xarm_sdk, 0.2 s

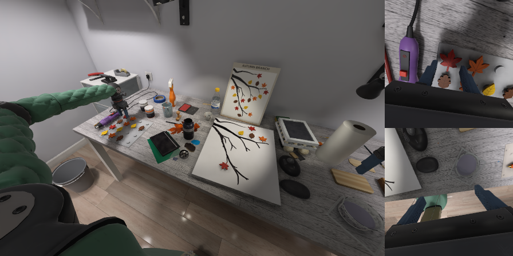R 523 -422 1041, 0 0 -100, 0 -100 0, 110. L 735 814 800, 0 -1 -100, -3 -100 1, 50. Base. Head 21 41. Camera 138 32 1398, 70 27 -66, 35 -93 0
right.set_servo_cartesian([523.3, -422.1, 1040.7, 179.8, 0.0, -0.2])
right.set_gripper_position(850)
left.set_servo_cartesian([734.6, 814.1, 800.0, 179.7, 0.0, -1.8])
left.set_gripper_position(384)
base.move(0.0, 0.0, 0.0)
head.move(20.8, 40.7)

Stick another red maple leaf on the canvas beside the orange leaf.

right.set_servo_cartesian([523.2, -422.2, 1040.9, 179.8, 0.0, -0.2])
left.set_servo_cartesian([734.7, 814.6, 789.6, 179.7, -0.1, -1.8])
